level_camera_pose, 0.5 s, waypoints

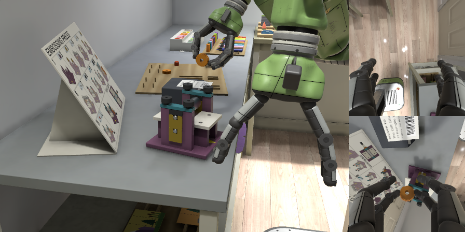R 85 246 1062, -50 82 -26, 84 39 -38, 44, tips 18 -30 146, 18 30 146, -18 22 147, -18 -22 148. L 139 260 488, -13 97 -21, -96 -7 28, 126, tips 18 74 147, 18 -74 147, -18 -74 147, -18 74 147. Base. Camera 1229, 0 36 93, 100 0 0
R521562516450582474584539462044t500500500i500500500m500500500r500500500 L535565372487597479404493528126t500500500i500500500m500500500r500500500 B500500500

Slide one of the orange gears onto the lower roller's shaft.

R523575509450582472584538462044m500489497r500510497 L535565372487597480404493528126 B499501500
